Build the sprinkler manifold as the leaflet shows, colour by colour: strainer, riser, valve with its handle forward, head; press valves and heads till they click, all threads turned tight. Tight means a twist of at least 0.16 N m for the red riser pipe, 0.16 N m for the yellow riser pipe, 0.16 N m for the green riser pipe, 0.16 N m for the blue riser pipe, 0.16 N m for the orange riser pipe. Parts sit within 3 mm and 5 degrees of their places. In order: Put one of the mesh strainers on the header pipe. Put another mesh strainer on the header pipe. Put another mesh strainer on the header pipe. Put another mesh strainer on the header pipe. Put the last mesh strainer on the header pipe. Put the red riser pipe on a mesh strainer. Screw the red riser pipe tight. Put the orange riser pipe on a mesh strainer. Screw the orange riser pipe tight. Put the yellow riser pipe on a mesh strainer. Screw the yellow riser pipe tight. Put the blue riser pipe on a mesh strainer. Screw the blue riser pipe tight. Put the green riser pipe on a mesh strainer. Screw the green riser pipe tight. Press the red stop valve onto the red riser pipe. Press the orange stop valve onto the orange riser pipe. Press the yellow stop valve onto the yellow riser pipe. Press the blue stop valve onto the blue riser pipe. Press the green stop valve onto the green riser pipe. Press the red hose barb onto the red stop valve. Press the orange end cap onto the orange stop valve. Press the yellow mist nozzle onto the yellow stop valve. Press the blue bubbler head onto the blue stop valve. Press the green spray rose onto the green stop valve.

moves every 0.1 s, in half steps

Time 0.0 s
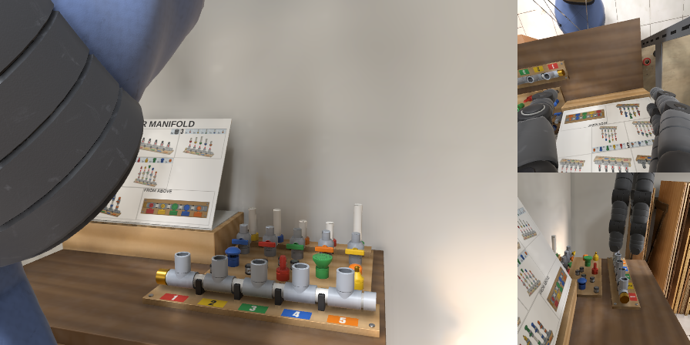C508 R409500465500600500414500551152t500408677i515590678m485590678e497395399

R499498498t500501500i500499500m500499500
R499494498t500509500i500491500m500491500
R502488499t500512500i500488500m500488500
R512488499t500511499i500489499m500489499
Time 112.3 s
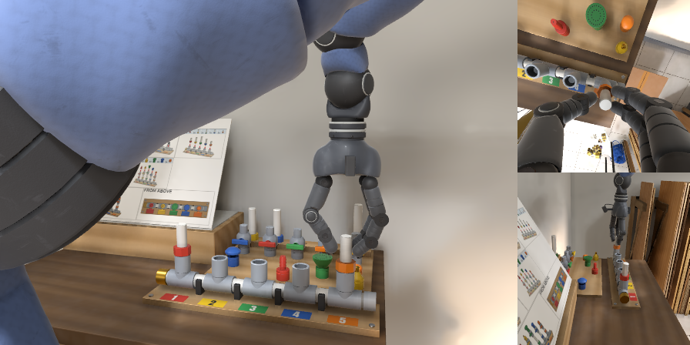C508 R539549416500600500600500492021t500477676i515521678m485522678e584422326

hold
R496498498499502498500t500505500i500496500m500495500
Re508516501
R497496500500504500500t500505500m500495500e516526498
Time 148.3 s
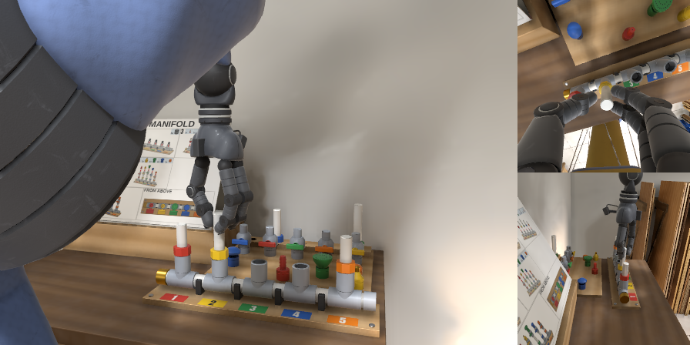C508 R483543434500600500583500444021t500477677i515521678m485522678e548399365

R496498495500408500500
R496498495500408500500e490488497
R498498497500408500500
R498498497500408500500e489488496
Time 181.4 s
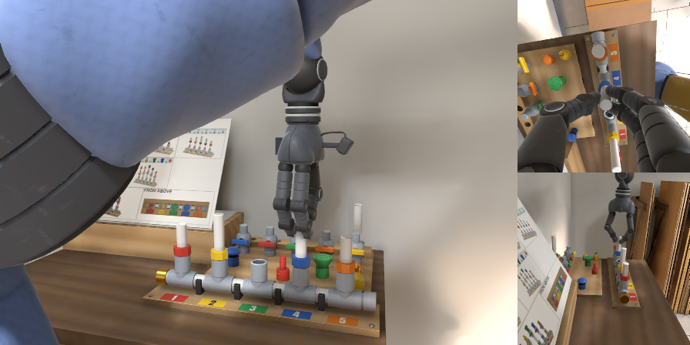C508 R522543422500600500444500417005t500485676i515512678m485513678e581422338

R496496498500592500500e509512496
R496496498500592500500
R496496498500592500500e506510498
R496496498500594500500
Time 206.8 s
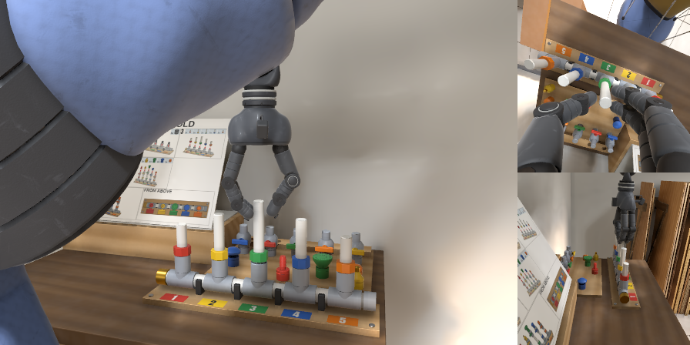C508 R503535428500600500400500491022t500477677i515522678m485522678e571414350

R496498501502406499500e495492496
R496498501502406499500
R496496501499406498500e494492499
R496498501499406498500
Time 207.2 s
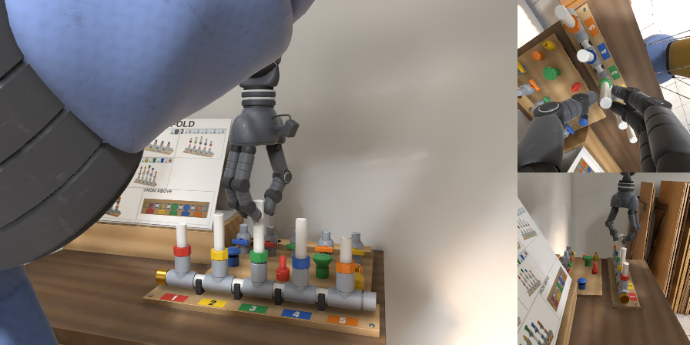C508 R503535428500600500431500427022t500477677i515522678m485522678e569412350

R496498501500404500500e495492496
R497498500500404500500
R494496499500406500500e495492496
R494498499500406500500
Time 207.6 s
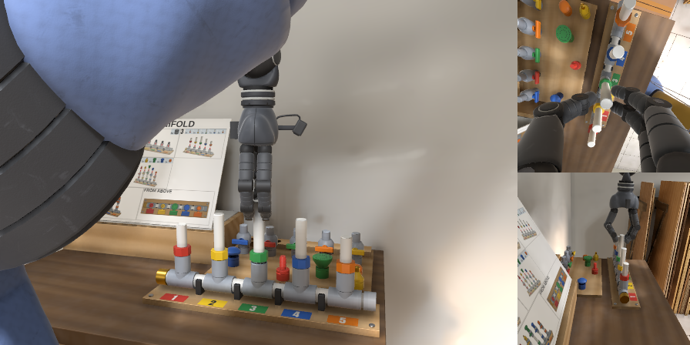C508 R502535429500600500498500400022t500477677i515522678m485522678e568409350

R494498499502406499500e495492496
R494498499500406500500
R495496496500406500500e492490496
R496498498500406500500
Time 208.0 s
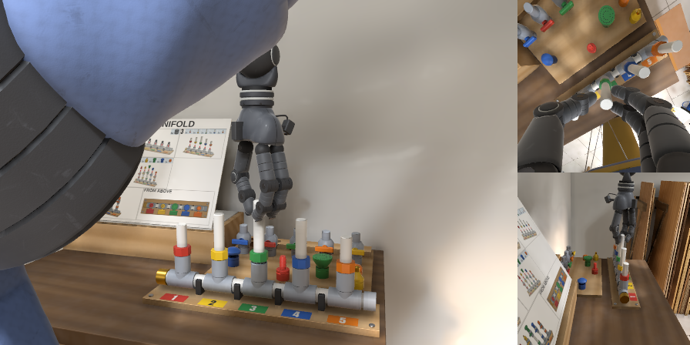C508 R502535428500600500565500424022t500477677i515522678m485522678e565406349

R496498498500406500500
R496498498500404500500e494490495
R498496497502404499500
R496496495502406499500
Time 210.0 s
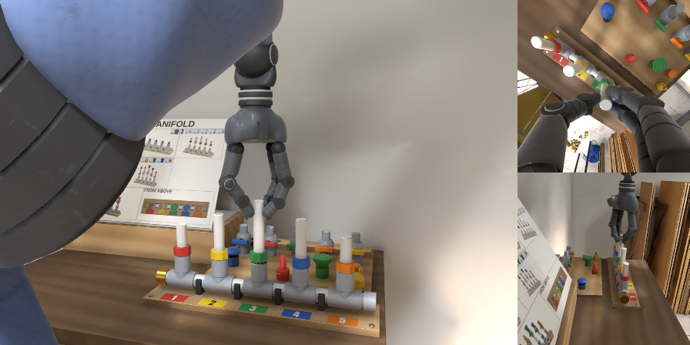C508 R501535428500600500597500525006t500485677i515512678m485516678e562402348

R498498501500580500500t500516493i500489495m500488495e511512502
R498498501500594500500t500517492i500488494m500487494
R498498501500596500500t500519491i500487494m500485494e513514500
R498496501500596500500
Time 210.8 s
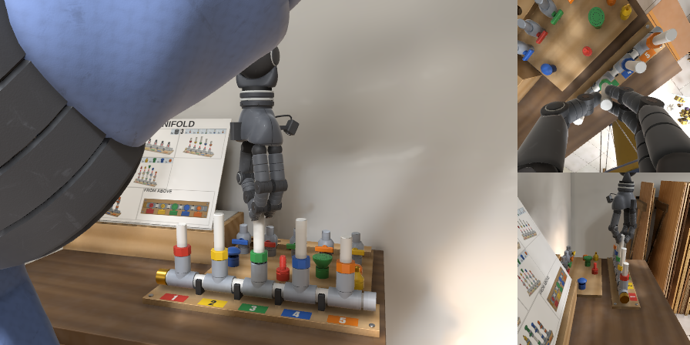C508 R502536429500600500537500407005t500485676i515511677m485515678e566407350

R499496498500594500500e513516500
R497496500500596500500
R497496500500596500500e512514499
R496496498500596500500
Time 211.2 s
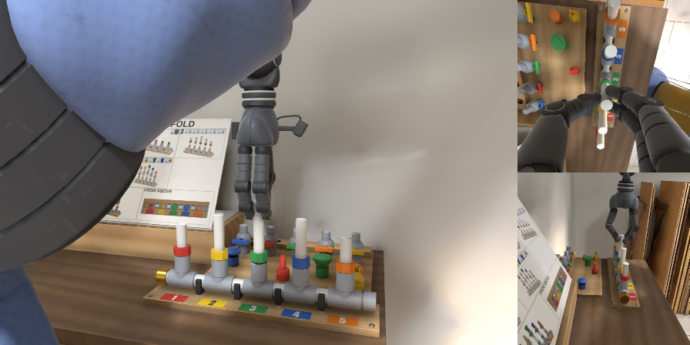C508 R503536428500600500465500406005t500486676i515511677m485515678e568410350

R496496498500596500500e512512499
R496496498500592500500
R496496498500592500500e512512499
R494496499500592500500
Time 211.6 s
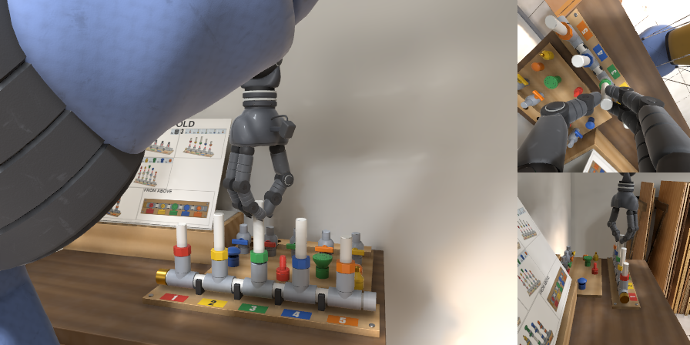C508 R503536428500600500412500453005t500485676i515511677m485515678e570412350

R494496499502592499500e512514499
R494496499503592500500
R494496499501590502500e509512498
R496496501500590500500
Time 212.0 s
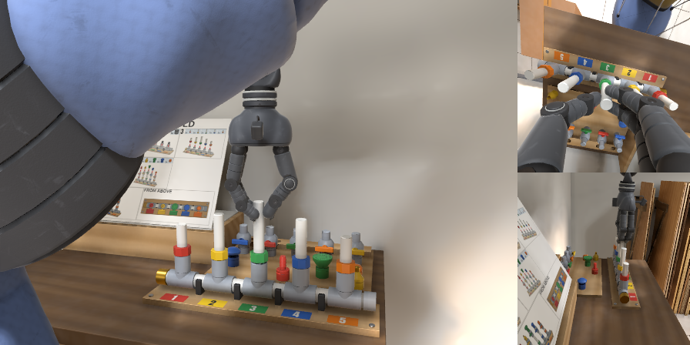C508 R503536427500600500402500521005t500485676i515511677m485515678e572415350

R493496500500592500500
R494496502500592500500e510514500
R494496502500592500500i500489495
R494496502502592499500e508510501
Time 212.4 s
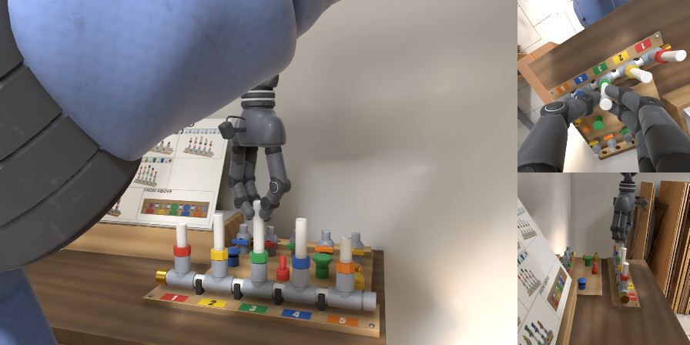C508 R503536427501600499440501580005t500485676i515511677m485515678e573417351

R494496502503592500500
R495496504501592502500e509512498
R495496504500586500500
R495496504500556500500
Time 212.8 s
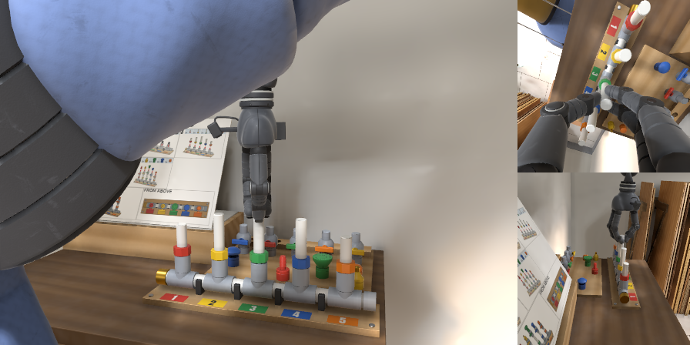C508 R502536427501600499500501600005t500485676i515511677m485515678e574419352

hold
hold
R497496502502500499500
hold
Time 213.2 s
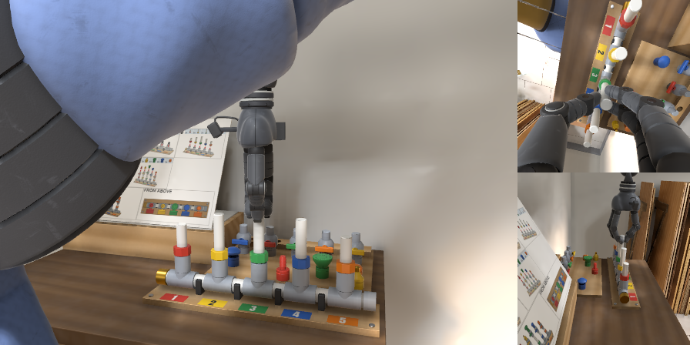C508 R502536427501600500505500600005t500485676i515511677m485515678e574419352

hold
Rt500516493i500492497m500489496
R500496503500496500500t500506498i500497499m500496499
R500496503500492500500t500499500i500501500m500501500
R500496503500484500500t500498500i500502500m500502500
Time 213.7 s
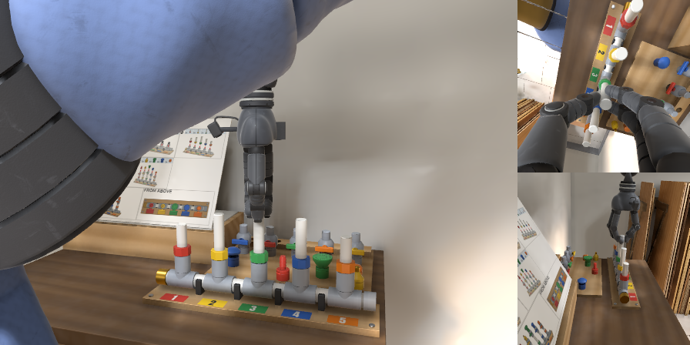C508 R502536427500600499502501600007t500484677i515511677m485515678e574419352

R500498503502454499500t500498500i500503500m500503500e501496494
R500498500502424499500t500497499i500504500m500504500
R500496500500410500500t500496499i500509500m500505500e498492491
R500498500500406500500t500496499i500509500
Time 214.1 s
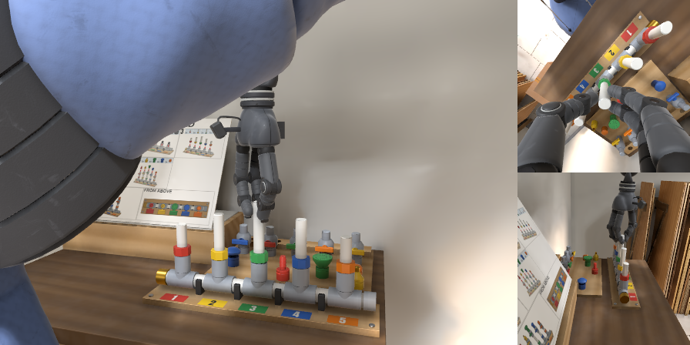C508 R503536427500600500454500589016t500479676i515516677m485519678e573417351

R498498501500408500500i500506500e498494494
R498498501500408500500t500499500
R498496501499408498500i500500501e498494497
R498496501499410498500
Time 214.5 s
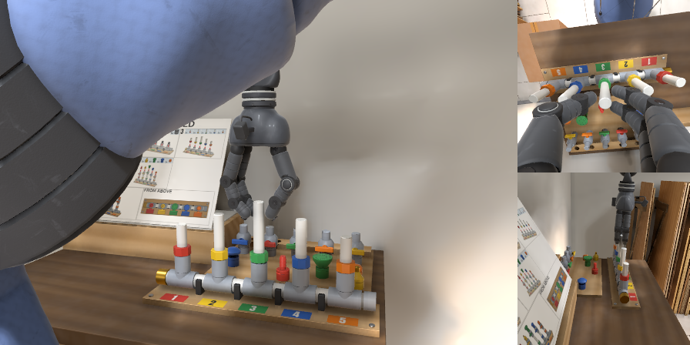C508 R503536427500600500407500537022t500477676i515522678m485521678e572416350

R497498502500410500500e496492495
R497498502500408500500
R496496501502408499500e496492495
R496498501502408499500
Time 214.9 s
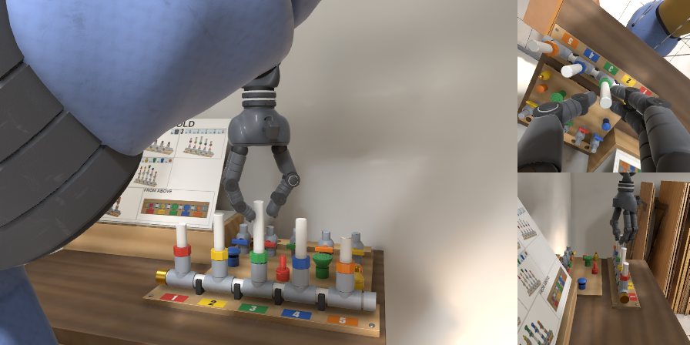C508 R503536428500600500405500468022t500477676i515522678m485522678e571413350

R496498501500408500500e496494498
R496498501500410500500
R496496501500408500500e495492496
R496498501500406500500
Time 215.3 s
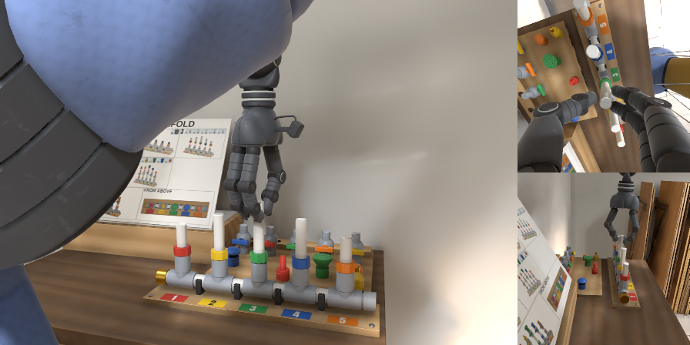C508 R502536428500600500449500414022t500477676i515522678m485522678e569411350

R496498501502406499500e493492498
R494498499502404499500
R493496498499404498500e494492499
R496498498499404498500e492490499
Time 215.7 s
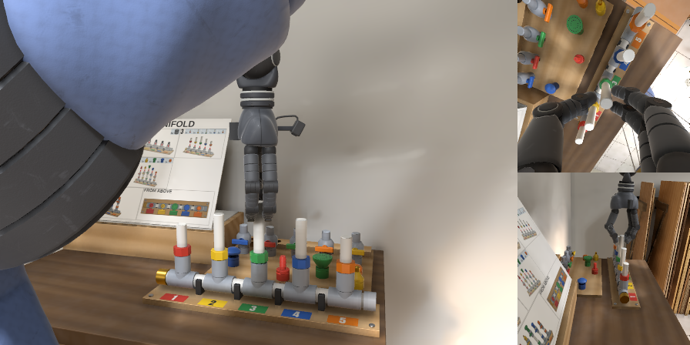C508 R502536428500600500520500402022t500477676i515522678m485522678e567408350

R496498498500404500500
R495496496500404500500e496492495
R496496498500406500500
R496498498500406500500e492490496
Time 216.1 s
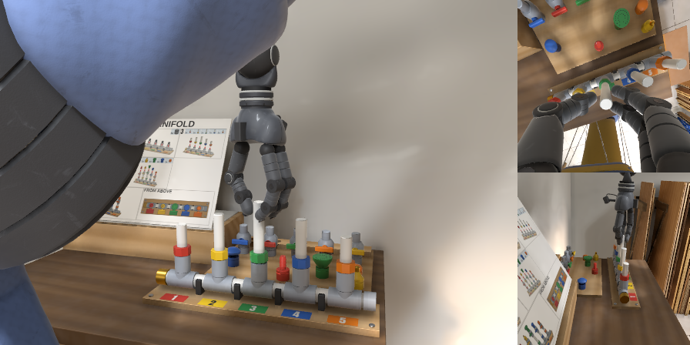C508 R502536428500600500581500441022t500477676i515522678m485522678e565406349

R496498498500404500500
R495496496500404500500e494490495
R498498497500406500500
R498498497500408500500e495492496
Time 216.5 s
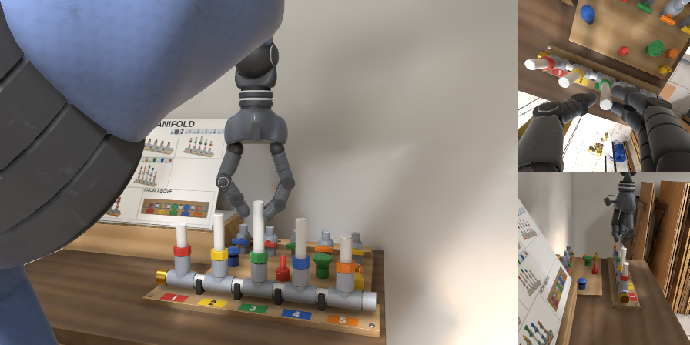C508 R501536428500600500599500510022t500477676i515522678m485522678e563403349

R498498497500438500500
R497498500502476499500
R497498500
hold
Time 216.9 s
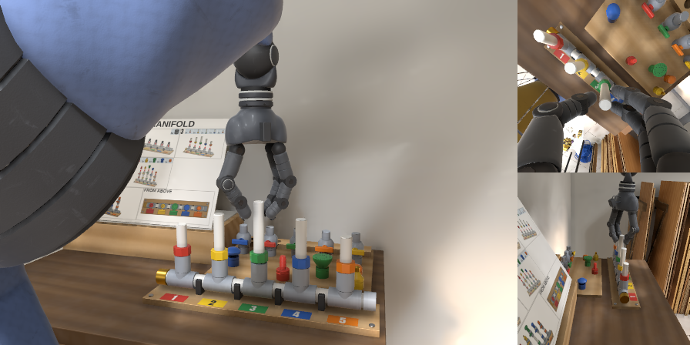C508 R501536428500600500593500538022t500477676i515522678m485522678e562402348

Rt500502500i500497499m500498500
Rt500504500i500494499m500495500
R497498500500502500500t500504500i500495500
Rt500504500i500496500m500495500
R497498500500504500500t500504500i500496500m500495500
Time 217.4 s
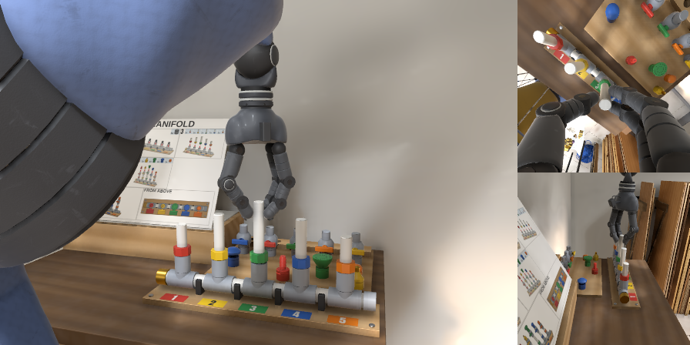C508 R502536428500600500593500537013t500481676i515517678m485517678e562402348

Rt500504500i500495500m500499500
R496498498499502498500t500499500
R496498498499502498500i500495500m500501500
R497498500500506500500t500506498i500497498m500494498
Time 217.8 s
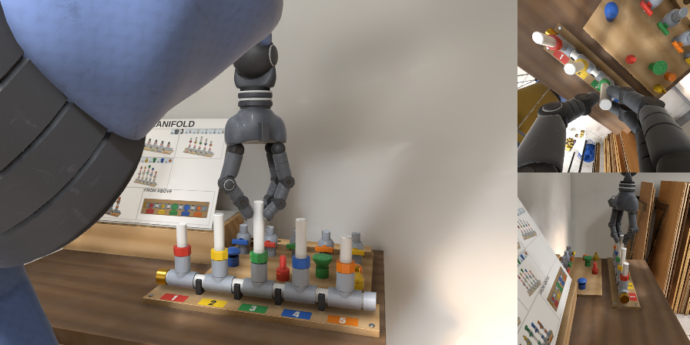C508 R501536428500600500594500535011t500481676i515513678m485517678e561402349

R497498500500534500500t500512495i500492496m500490496
R497498500500570500500t500512495m500490496e511512502
R497496502500588500500t500513495i500491496m500489496
R497496502500592500500t500514495i500490496m500488496e513516500
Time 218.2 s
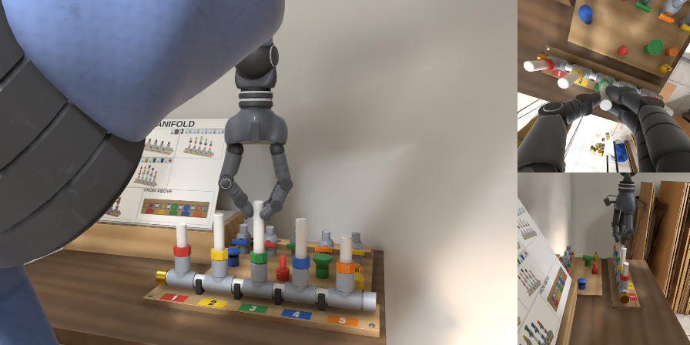C508 R501536428500600499600500490006t500484676i515511677m485515678e563404349

R498496501502592499500t500516493i500488495m500486495
R498496501502592499500t500517492i500487494m500485494e514514499
R498496501500594500500m500485494
R498496501500594500500i500487495e514514499
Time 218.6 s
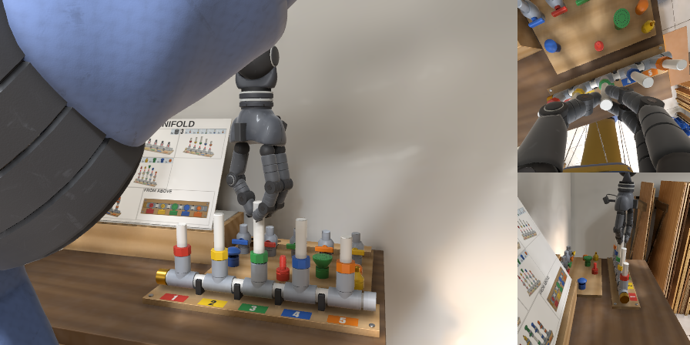C508 R502536428500600500569500427005t500485676i515511677m485515678e565407350

R498496501501592502500
R497496500502592499500e514514499
R497496500500592500500e508510501
R497496500500592500500
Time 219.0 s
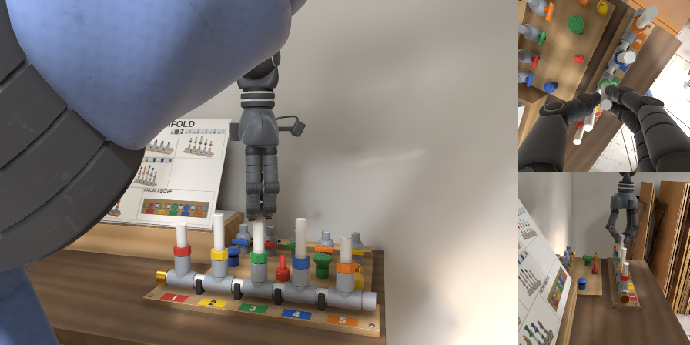C508 R502536428500600500505500400005t500485676i515511677m485515678e567409350

R497496500500592500500e514514499
R497496500500592500500
R497496500502594499500e512514499
R497496500502594499500
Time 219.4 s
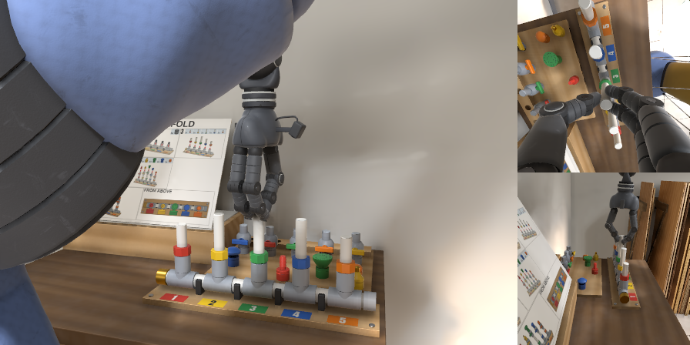C508 R503536428500600500438500422005t500485676i515511677m485514678e569412350

R496496498501592502500e510514497
R497496500501592502500
R496496501500592500500e511514502
R494496499500592500500
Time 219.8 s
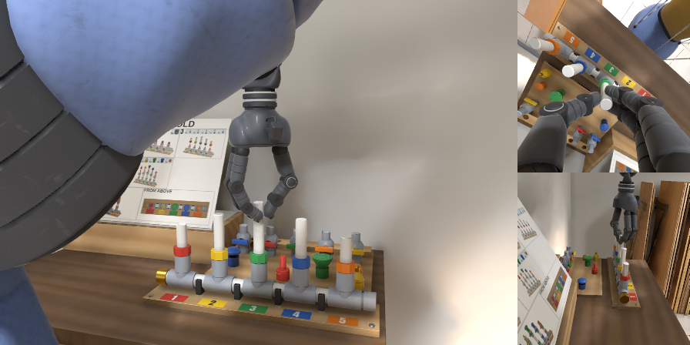C508 R503536427500600500402500481005t500485676i515511677m485514678e571414350

R494496499502592499500e508512501
R496496501502592499500
R496496501500594500500e507510500
R496496501501594502500
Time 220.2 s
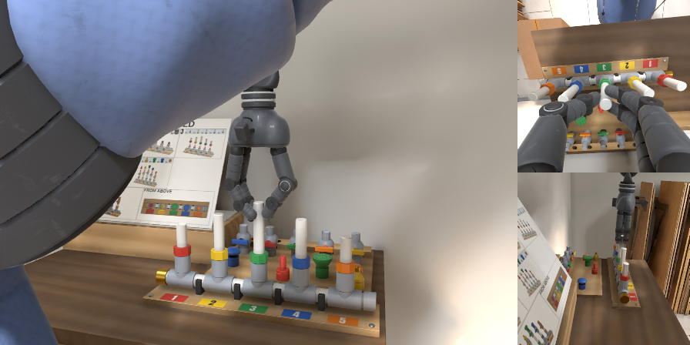C508 R503536427500600500413501550005t500485676i515511677m485514678e572416351

R494496502502592499500e508512501
R496496501500592500500
R494496502500592500500e508510501
R496496501500592500500
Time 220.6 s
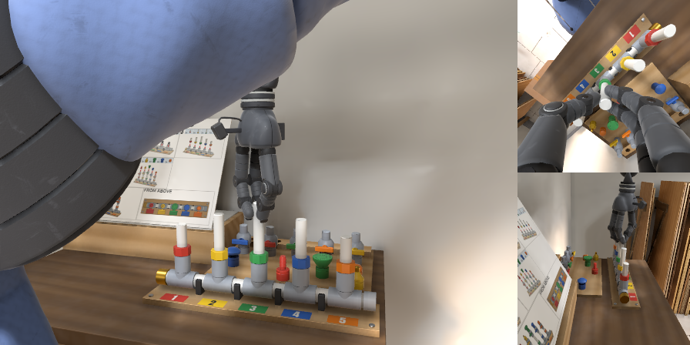C508 R502536427500600499467501594005t500484676i515510677m485514678e574418352

R496496501502582499500e507510500
R497496502502546499500
hold
Rt500518492i500489495
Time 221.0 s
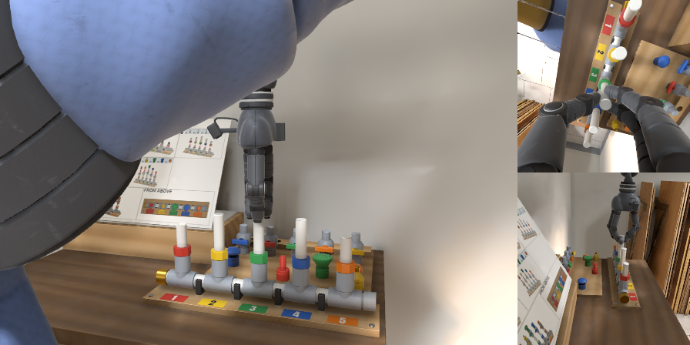C508 R502536427501600500505500600005t500484676i515510677m485514678e574419352

R498496501500500500500
hold
Rt500512495i500493497m500491496
R498496501500498500500t500503499i500498499m500498499
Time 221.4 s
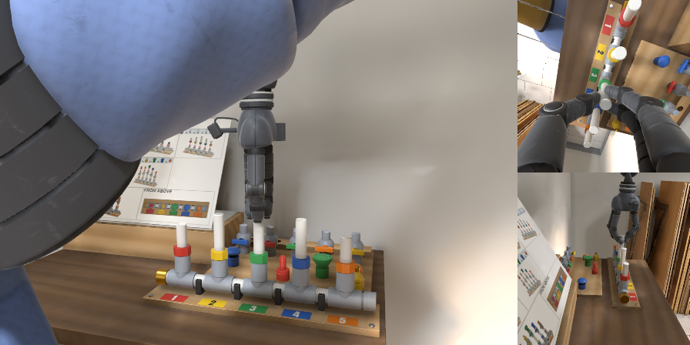C508 R502536427501600499505501600005t500484676i515510677m485514678e574419352

R498496501500496500500t500499500i500501500m500501500
R498496501502492499500t500498500i500502500m500502500
R498496501502478499500t500497500i500504500m500503500
R500498500500446500500t500496500i500508500m500505500e501496494
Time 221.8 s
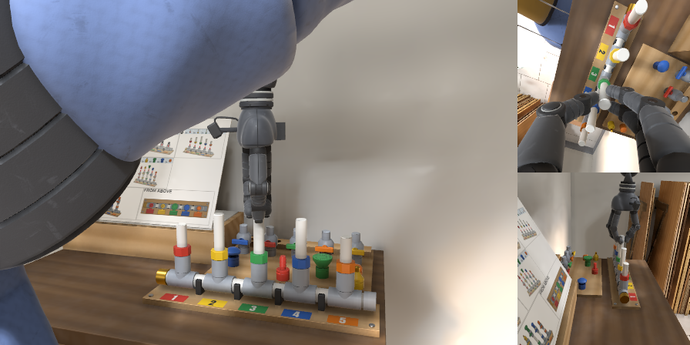C508 R502536427501600500491500600012t500480676i515513677m485517678e574419352

R500498500500418500500t500495500i500510500m500505500
R500498500500408500500e500494493
R500498500500408500500t500499500i500504501
R498496501500408500500e496494495
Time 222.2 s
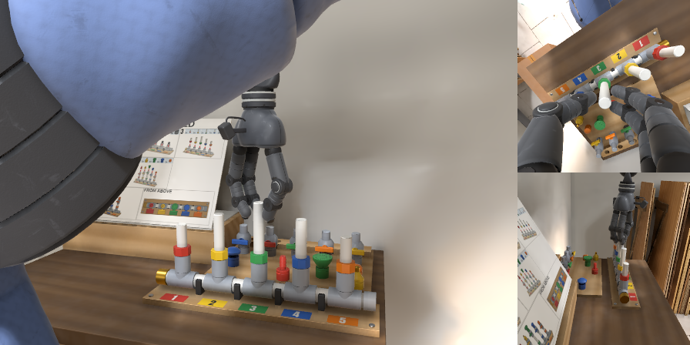C508 R503536427500600500429500571022t500476676i515522678m485521678e573417351

R498498501499408498500
R497498500500408497500e496494498
R497496502500408500500
R497496502500408500500e498494494
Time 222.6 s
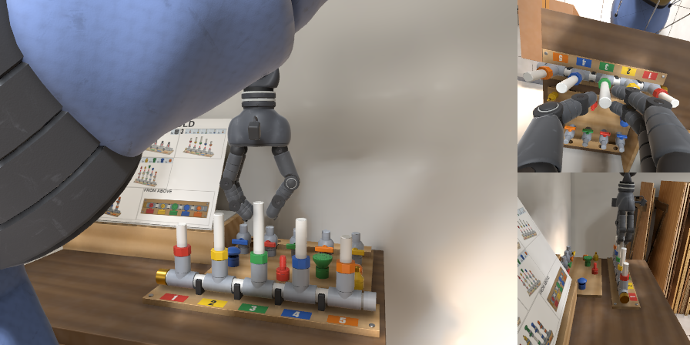C508 R503536428500600500400500507022t500477676i515522678m485521678e572415351

R498498501500408500500
R496498501500408500500e495492496
R496498501500408500500
R496496501502406499500e496494498
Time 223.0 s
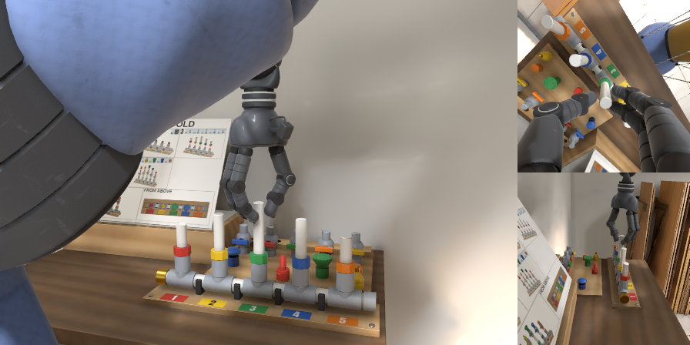C508 R503536428500600500420500440022t500477676i515522678m485521678e570413350

R496498501502406499500
R496498501500408500500e494492499
R496498501499408498500
R496496501502408499500e492490496
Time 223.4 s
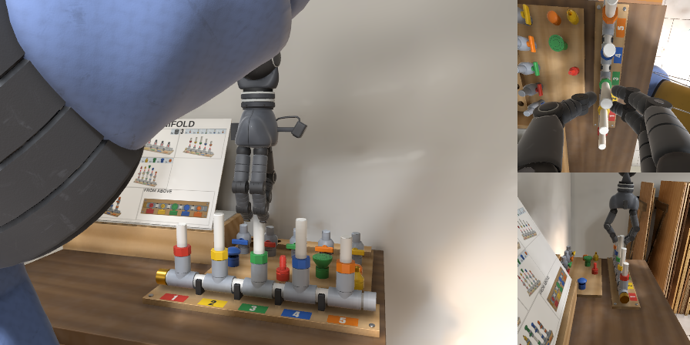C508 R502536429500600500479500402022t500477676i515522678m485521678e568410350

R494498499500408500500
R495496496500408500500
R494498499500408500500e495492496
R496498498500408500500
